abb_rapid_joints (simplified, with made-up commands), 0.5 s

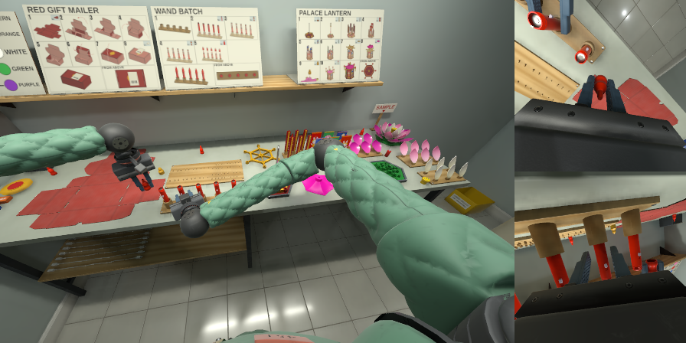R joints 76 13 -108 119 -6 -82 100, 641 220 72, 87 39 -31, -41 91 0, 36. L joints 101 65 -109 120 89 -80 84, 654 343 134, 0 0 -100, -48 88 0, 22. Torso joints 626. Base. Camera 146 -7 613, 74 -11 -67, -15 -99 1
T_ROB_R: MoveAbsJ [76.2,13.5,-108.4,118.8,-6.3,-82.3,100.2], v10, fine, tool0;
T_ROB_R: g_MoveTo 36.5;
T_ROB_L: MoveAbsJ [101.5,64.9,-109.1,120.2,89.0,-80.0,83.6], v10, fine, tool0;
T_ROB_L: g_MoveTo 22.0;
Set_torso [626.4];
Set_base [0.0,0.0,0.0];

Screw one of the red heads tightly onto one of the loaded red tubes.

T_ROB_R: MoveAbsJ [76.2,13.4,-108.4,118.9,-6.2,-82.4,100.1], v10, fine, tool0;
T_ROB_L: MoveAbsJ [103.5,56.8,-107.0,122.2,92.8,-81.6,143.7], v200, fine, tool0;
T_ROB_L: g_MoveTo 0.3;
Set_torso [625.5];
Set_base [-0.1,0.0,0.0];
